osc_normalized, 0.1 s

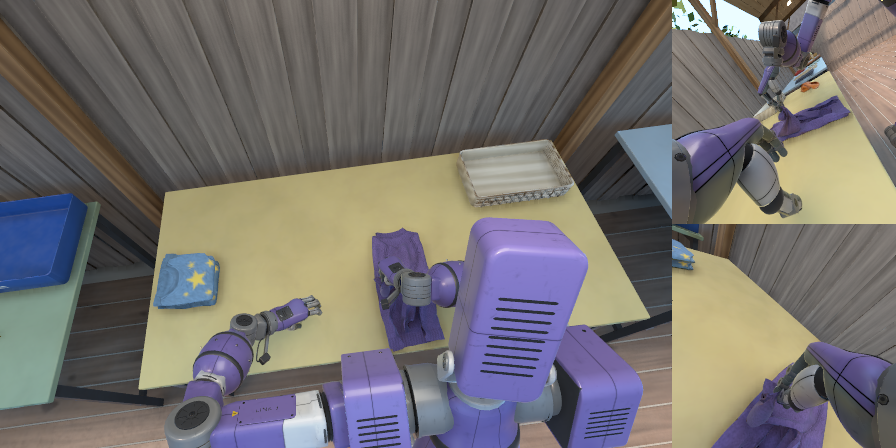R 404 80 908, 1 1 -100, 97 25 1, 0, tips 14 47 123, 22 54 127, 4 45 124, -12 47 122. L 326 329 883, 12 -28 -95, -41 86 -31, 57, tips 15 -11 124, 21 -83 125, 4 -83 125, -12 -83 121. Base. Camera 37 216 1943, 49 0 -87, -11 -99 -6

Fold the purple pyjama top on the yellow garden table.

[-0.033, -0.059, -0.012, 0.000, 0.007, -0.075, 1.00, 0.000, 0.000, 0.000, 0.000, 0.000, 0.000, 0.000, 0.000, 0.000, 0.000, 0.000, 0.000, 0.000, 0.000, 0.000, 0.000, 0.000, 0.000, -0.18, 0.000, 0.000, 0.000, 0.000, 0.000, 0.000, 0.000, 0.000, 0.000, 0.000, 0.000, 0.000, 0.000, 0.000, 0.000]
